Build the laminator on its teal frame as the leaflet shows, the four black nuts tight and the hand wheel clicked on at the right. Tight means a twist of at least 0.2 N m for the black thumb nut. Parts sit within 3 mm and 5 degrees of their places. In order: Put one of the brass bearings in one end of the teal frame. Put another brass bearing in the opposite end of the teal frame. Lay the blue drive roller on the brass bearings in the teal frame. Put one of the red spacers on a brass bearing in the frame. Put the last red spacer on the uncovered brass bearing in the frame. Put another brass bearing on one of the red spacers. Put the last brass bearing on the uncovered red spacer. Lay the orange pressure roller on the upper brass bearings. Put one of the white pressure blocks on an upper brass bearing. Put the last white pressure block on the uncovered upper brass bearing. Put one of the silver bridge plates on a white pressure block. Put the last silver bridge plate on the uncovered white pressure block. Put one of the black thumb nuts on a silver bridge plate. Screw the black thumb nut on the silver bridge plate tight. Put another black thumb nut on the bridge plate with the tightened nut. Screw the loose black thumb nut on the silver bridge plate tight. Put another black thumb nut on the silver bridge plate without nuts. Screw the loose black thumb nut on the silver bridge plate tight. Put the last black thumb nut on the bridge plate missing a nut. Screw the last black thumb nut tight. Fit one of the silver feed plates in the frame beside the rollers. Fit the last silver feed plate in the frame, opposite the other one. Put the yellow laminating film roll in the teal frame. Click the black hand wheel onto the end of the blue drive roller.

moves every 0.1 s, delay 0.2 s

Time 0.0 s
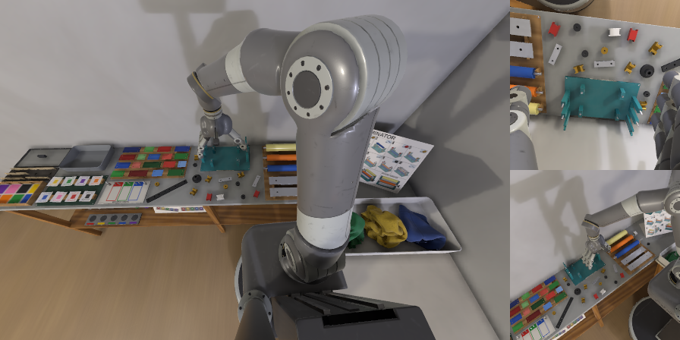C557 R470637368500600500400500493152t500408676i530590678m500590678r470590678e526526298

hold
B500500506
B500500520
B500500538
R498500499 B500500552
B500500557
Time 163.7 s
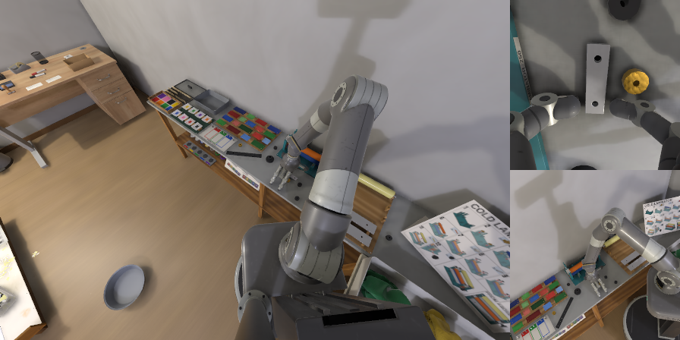C557 R555723388500600500433500426032t500471658i530625657m500527660r470625657e568566344

Rm500495500
Rt500504500
Rt500504500m500495500
Rm500495500
Rt500503499m500495500
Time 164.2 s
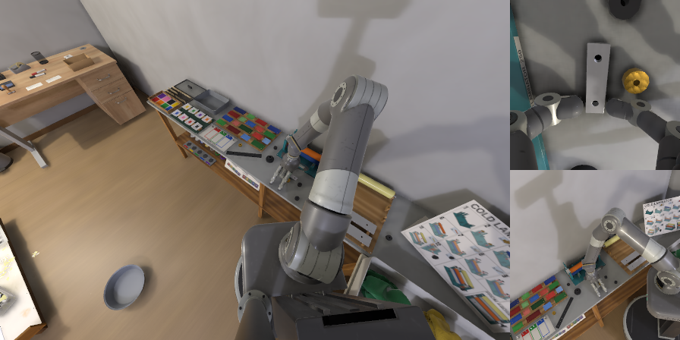C557 R555723388500600500433500426023t500475658i530625657m500521660r470625657e568566344

Rt500504499m500495500
Rt500499500m500499500
Rt500501499i500498502m500497498r500498501
Ri500494505m500496497r500494505
R499500500t500503499i500493506m500495498r500493506
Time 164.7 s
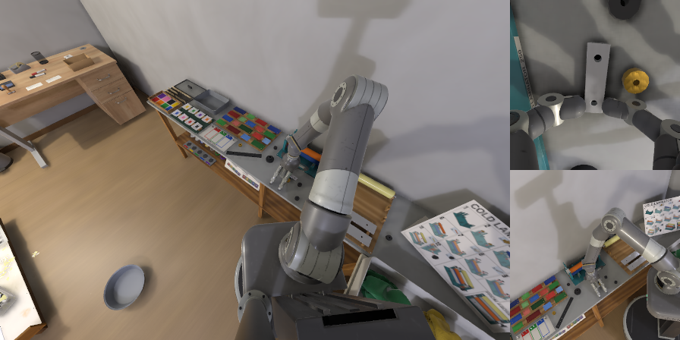C557 R555723388500600500433500426017t500477658i530624657m500518660r470624658e568566344

R498500501t500503499i500493505r500494505
R496500503i500493505r500493506
R493500506500501501500t500503499i500494504r500494504
R491500508i500495503m500496499r500496503
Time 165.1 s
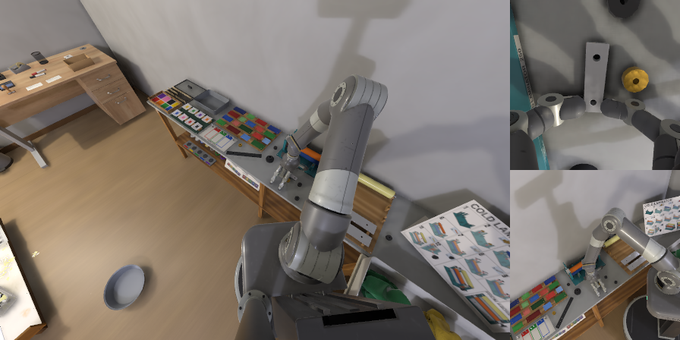C557 R554723388500600500433500426015t500478658i530616664m500516659r470616664e567566344

R490501508500501500500t500503499r500499501
R490501508i500498502r500497502
R491501507500501499500r500499500
R494501505r500501499
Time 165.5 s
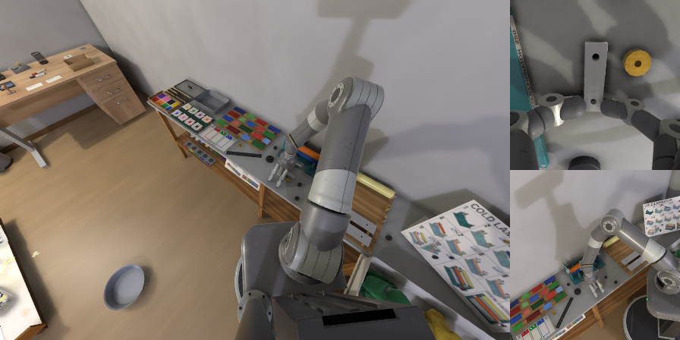C557 R550723391499600500432499427015t500478658i530612666m500516660r470614666e566567346

R497501503i500498501r500498501
hold
hold
hold
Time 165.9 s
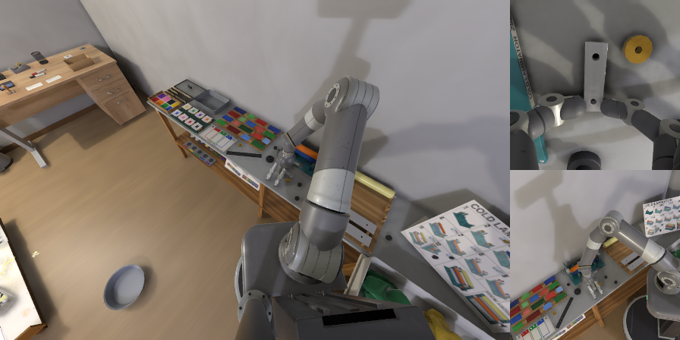C557 R548723393500600499431499427015t500478658i530612667m500516660r470612666e565568346

Rt500501500i500500501m500499500r500500501
R500501501t500499500i500501500m500501500r500501500
Rt500497500m500502500
Rt500496500i500498501m500504500r500500499
Rt500495500i500493505m500505500r500500499
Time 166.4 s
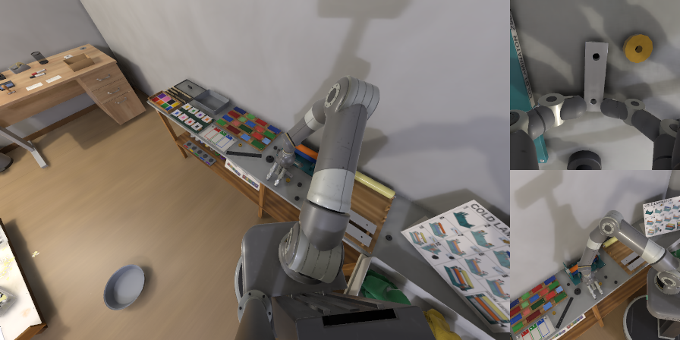C557 R548723393500600499431499427016t500477658i530613667m500517660r470613666e565568346

Rt500495500i500506495m500508500r500504497
Ri500510492r500514488
Ri500511491r500512489
Ri500511491r500510491
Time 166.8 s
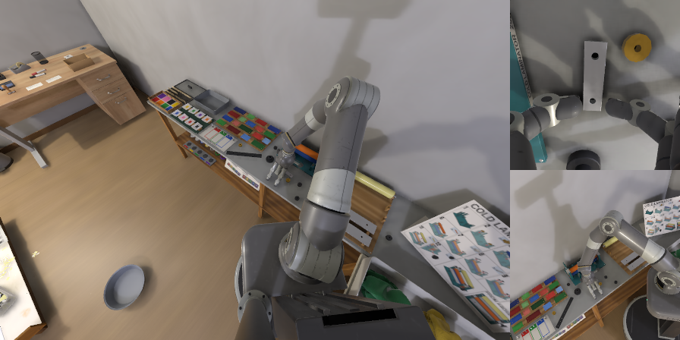C557 R548723393500600499431499427029t500472658i530613667m500524660r470615665e565568346

R500500500501500500500i500511490r500508493
Ri500508493m500501500r500505496
Ri500504496r500505496
R502499498r500501499
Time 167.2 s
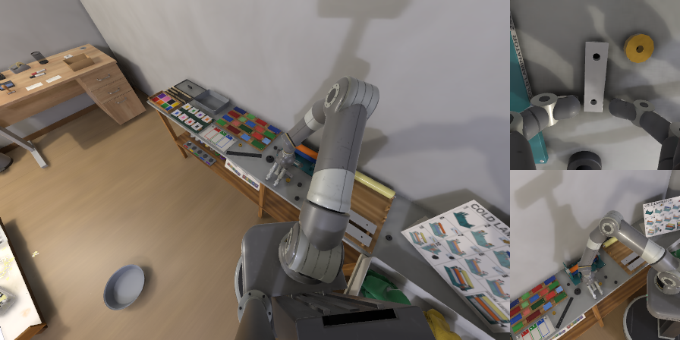C557 R548723393500600500431500427032t500471658i530623659m500526660r470623658e565568346

R504499496i500500499
R507499494r500501499
R509499493r500502498
R509500493i500501500
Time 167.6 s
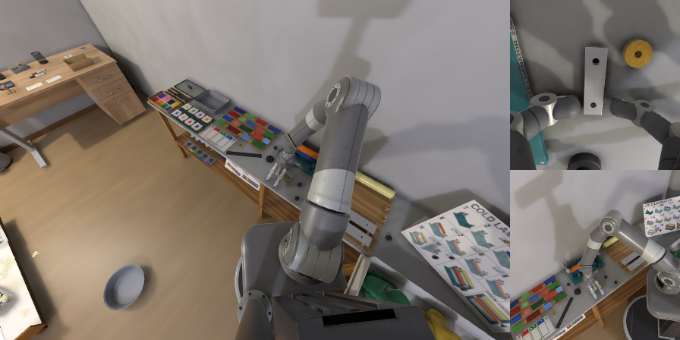C557 R550723391500600500431500427032t500471658i530624657m500527660r470623659e565567345

R508501494499500500500
R506501495r500503497
R503501497
R502501498
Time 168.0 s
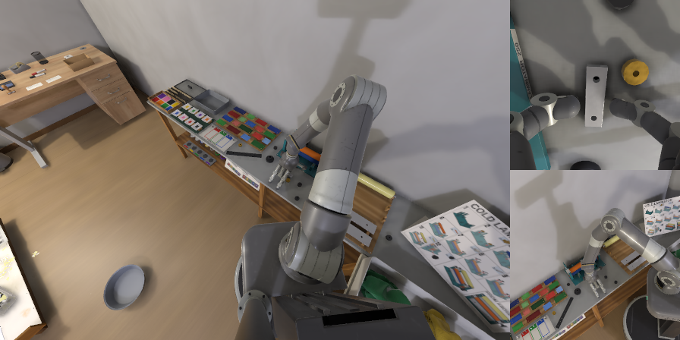C557 R553723388500600499431499427032t500471658i530625656m500527660r470622659e568567344

hold
R500500500
hold
Rt500504500m500496500r500502498
Rt500505500m500495500
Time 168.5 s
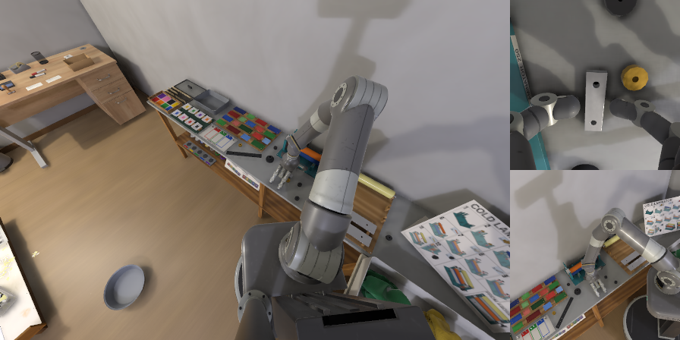C557 R554723388500600499431499427032t500471658i530625657m500527660r470622659e568567344

hold
Rt500503500m500495500r500503497
Rt500503500m500495500
Rt500503500m500495500
